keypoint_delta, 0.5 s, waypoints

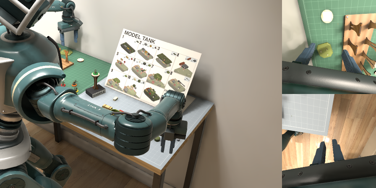R 150 790 842, 1 100 -1, 99 -1 -16, 19. L -347 793 1671, -1 100 -1, -75 -1 -66, 72. Base. Camera 888, 4 56 83, 100 -7 0

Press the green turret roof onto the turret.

R500500500500500500500500500 L475544533539502475462500526 B500500500
